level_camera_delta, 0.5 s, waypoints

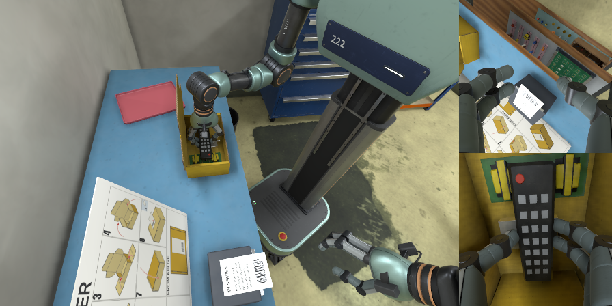R -51 628 509, -1 100 1, -99 0 -14, 37, tips 0 -27 145, 12 27 146, -12 27 146. L 260 510 97, -45 81 37, 42 56 -71, 50, tips 0 34 146, 12 -33 146, -12 -33 147. Base. Camera 662, 5 81 59, 100 -6 0

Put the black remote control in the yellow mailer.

R500481500499500500508t500495500i500505500m500505500 L455482498521490494501t500500500i500500500m500500500 B500500500
